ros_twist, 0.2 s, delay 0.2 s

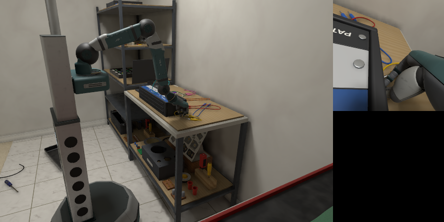R 596 -122 808, 18 20 -96, 83 -56 3, 0, tips 15 36 125, 16 55 125, 6 43 74. Base. Camera -190 -1230 1339, 48 80 -35, 86 -51 0

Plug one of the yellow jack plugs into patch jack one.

twist: {linear: {x: -0.005, y: -0.028, z: 0.100}, angular: {x: -0.09, y: 0.05, z: 0.12}}
gripper: {position: 0.011}
thumb: {thumb_x: -0.001, thumb_y: -0.053, thumb_z: 0.000}
index: {index_x: -0.004, index_y: 0.064, index_z: 0.003}
middle: {middle_x: 0.000, middle_y: 0.000, middle_z: 0.000}
cmd_vel: {linear: {x: 0.000, y: 0.000}, angular: {z: 0.00}}
